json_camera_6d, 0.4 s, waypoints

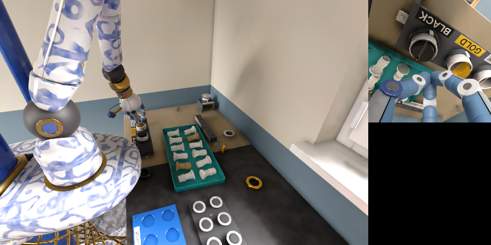R -195 -4 818, 21 70 68, -32 -61 73, 0, tips 0 -6 147, 7 4 147, -7 4 147. Base. Camera 1354, -3 -85 -53
{"arm": {"position": [-0.195, -0.004, 0.818], "rotation": [-0.922, 0.373, -0.100, -0.324, -0.607, 0.726], "gripper": 0.000, "thumb": [0.000, -0.006, 0.147], "index": [0.007, 0.004, 0.147], "middle": [-0.007, 0.004, 0.147]}, "base": [0.000, 0.000, 0.000]}

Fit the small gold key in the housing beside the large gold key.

{"arm": {"position": [-0.195, -0.009, 0.815], "rotation": [-0.922, 0.372, -0.104, -0.325, -0.603, 0.729], "gripper": 0.000, "thumb": [0.000, -0.002, 0.144], "index": [0.002, 0.001, 0.144], "middle": [-0.002, 0.001, 0.144]}, "base": [0.000, 0.000, 0.000]}
